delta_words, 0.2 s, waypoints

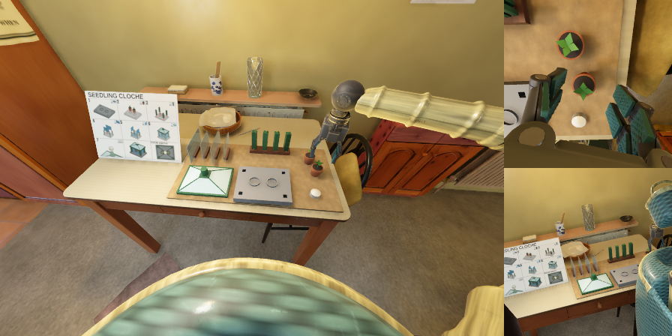R 284 441 503, 0 100 1, 92 0 -39, 70. Camera 1319, 0 72 70, 100 0 0

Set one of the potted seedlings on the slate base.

R left 7 down 20 near 7 tipaway 0
